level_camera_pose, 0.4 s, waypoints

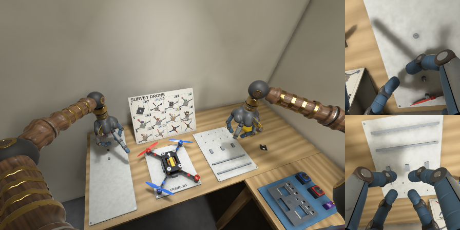R 394 663 599, 0 100 0, -83 0 55, 38, tips 0 -29 179, 29 0 179, 0 29 179, -29 1 179. L -301 781 598, 14 98 -12, -64 0 -77, 24, tips 0 22 163, 146 0 158, 0 -22 163, -146 0 158. Base. Camera 852, 4 68 74, 100 -6 0
R598666400500600500417500555038t500500500i500500500m500500500r500500500 L425695399514598488436500423024t500500500i500500500m500500500r500500500 B500500500

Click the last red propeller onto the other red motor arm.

R598666400500600500417500555039t500499500i501500500m500501500 L424698398512598485425499434024i499500500
